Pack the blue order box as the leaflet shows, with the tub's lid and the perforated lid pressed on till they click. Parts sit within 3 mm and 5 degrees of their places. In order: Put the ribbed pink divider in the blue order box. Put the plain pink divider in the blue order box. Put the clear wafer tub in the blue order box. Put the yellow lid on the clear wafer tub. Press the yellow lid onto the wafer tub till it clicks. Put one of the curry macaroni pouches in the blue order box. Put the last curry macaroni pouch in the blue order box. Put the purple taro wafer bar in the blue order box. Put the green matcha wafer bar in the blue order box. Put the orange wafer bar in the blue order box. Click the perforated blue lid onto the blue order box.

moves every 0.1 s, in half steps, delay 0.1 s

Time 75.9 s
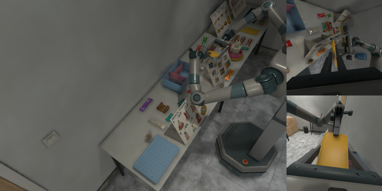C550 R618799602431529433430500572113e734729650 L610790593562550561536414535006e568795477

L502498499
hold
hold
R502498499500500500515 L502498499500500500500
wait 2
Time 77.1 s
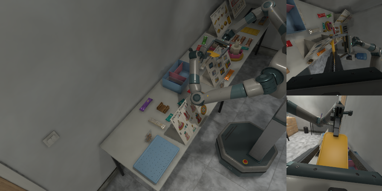C550 R619799602432529433430500572128e734729650 L610790593562550561536413535006e568795477

R551458576493514504500 L499498498
R523458580484534508500 L479498501494494502500
R493466574478554510500 L457500504488488500500
R479482552481554507500 L448500505486484500500
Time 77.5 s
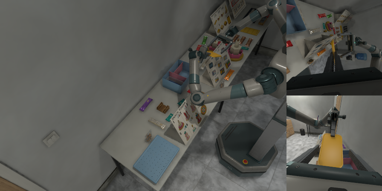C550 R625793614425524439437502578128e745727651 L609790594561551561536414536006e568795477

R485496531489544502500 L450502504487482501500
R494504516499532498500 L458500501487484501500
R502506506502526496500 L462500500488484503500
R503506501505524497500 L464500499488486500500
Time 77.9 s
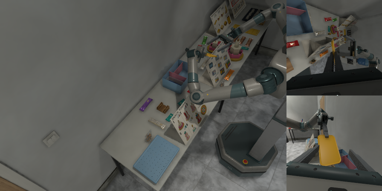C550 R622793619412520457458506590128e756737653 L601790594555556562532417546006e567791477

R504506502505522497500 L465500501489486502500
R503508498504520495500 L466502503489486502500
R503508498504520495500 L464500504489484502500
R508508505504522495500 L462500503487482501500
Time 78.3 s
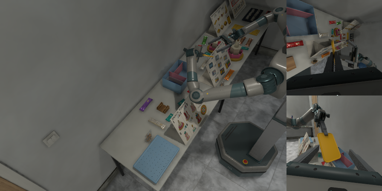C550 R622794620408523469469505595128e763747653 L595791595550560562529420553006e565788477

R517506522506528491500 L453500501484476501500
R527502538505534490500e548608479 L447500503482472502500
R531496549507538488500e539580480 L443500503481468503500
R532494553507538488500e530556483 L440502503481466503500
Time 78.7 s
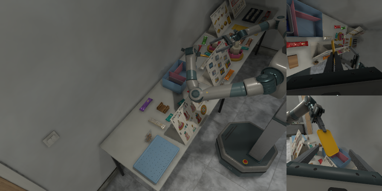C550 R625795623406529483483503598128e771765651 L588791596542566563523426563006e564784477

R547496572506546484500e532540484 L424504504476456503500
R572502601505556475500 L402506506470442505500
R598506620500564467500 L384508508467426507500
R613510620496562464500 L374512507467416507500
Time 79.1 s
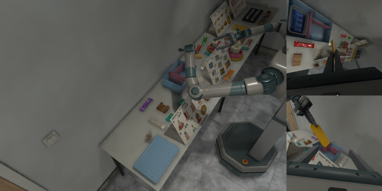C550 R632795635408538507508501600128e777773648 L576792597526575561507435576006e563779478

R608510602493552467500 L371520507472410508500
R592510576492538472500e533464496 L370530505476406511500
R562508548493524478500e519470500 L372548504483406514500
R535506525e506478501 L377566501489404516500
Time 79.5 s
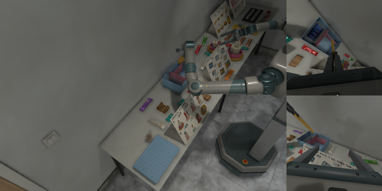C550 R648797651421554529534500594128e784768647 L556796599496584553471448580006e562771483

R515502509498506494500 L393586500495408518500
L412604497497416518500
L440602496501430516500
L463590495503448515500
